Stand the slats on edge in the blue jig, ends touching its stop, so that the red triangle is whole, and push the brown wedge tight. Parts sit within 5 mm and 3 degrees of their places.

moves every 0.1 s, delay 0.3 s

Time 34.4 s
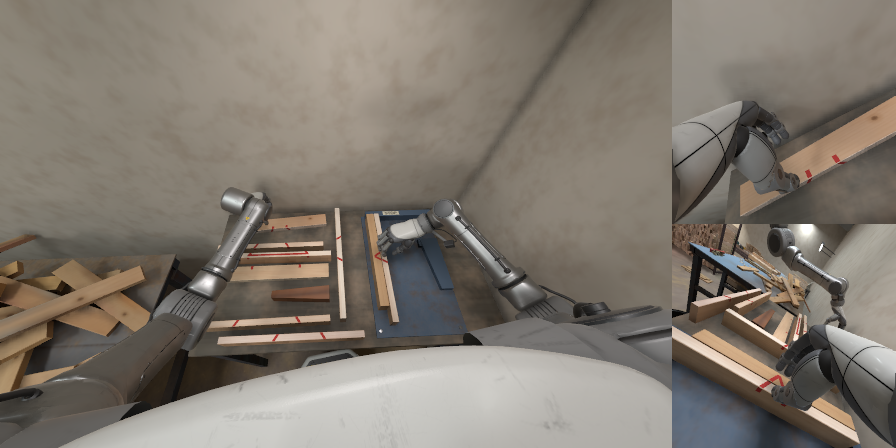C555 R548674345479597491402479495023t515531634i525570635m506570635r488571631e614624273 L431681391509600500513499401058t513486634i525412635m507412636r489412631e420628278 E490554

hold
hold
L498500499
hold
L498499499
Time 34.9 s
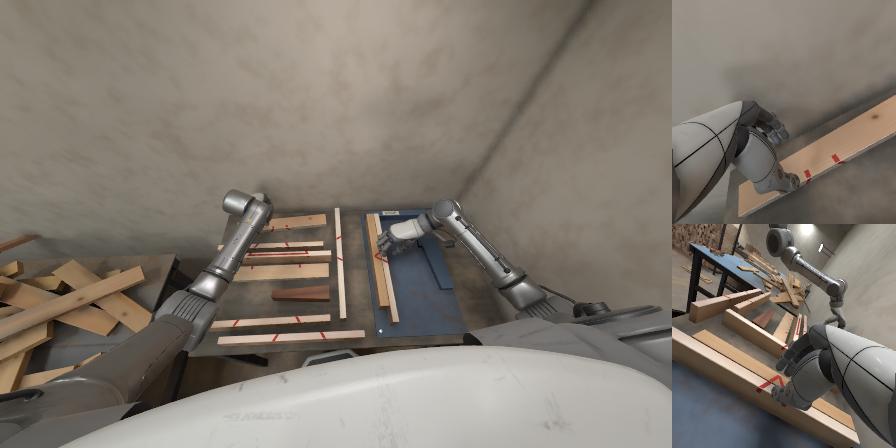C555 R548674345479597491402479495023t515531634i525570635m506570635r488571631e614624273 L432681391508600501513500401058t513486634i525412635m507412636r489412631e421628278 E490554

hold
hold
hold
L500506499
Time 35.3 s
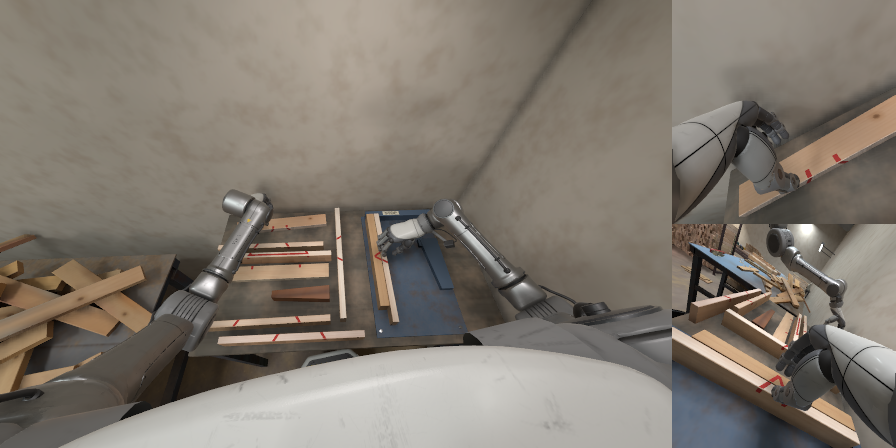C555 R548674345479597491402479495023t515531634i525570635m506570635r488571631e614624273 L431681391508600501513500401058t513486634i525412635m507412636r489412631e420628278 E490554

L500514499e498496504
L500522499e495495505
L499527499
L499524499
L500518499
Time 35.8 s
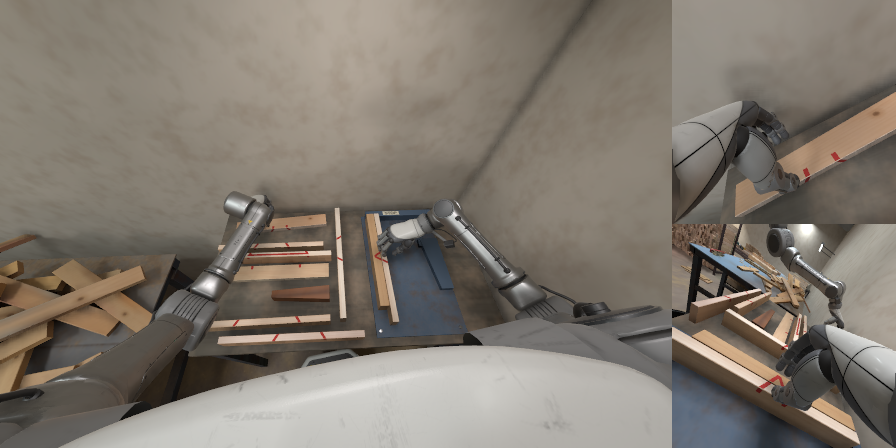C555 R548675345479597491402479495023t515531634i525570635m506570635r488571631e614624274 L431686391508600501513500401058t513486634i525412635m507412636r489412631e419627279 E490554

L500512499
L500507499
L499503498
L499501498
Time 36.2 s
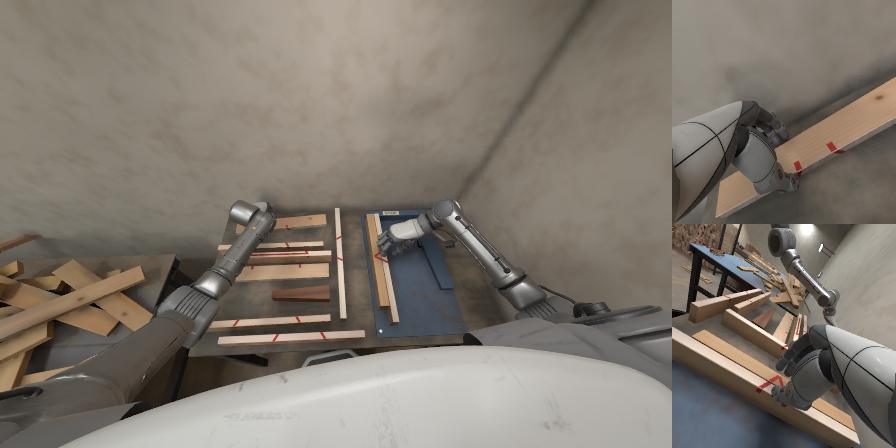C555 R548674345479597491402479495023t515531634i525570635m506570635r488571631e614624273 L431696391508600501513500401058t513486634i525412635m507412636r489412631e422627280 E490554

hold
hold
hold
hold
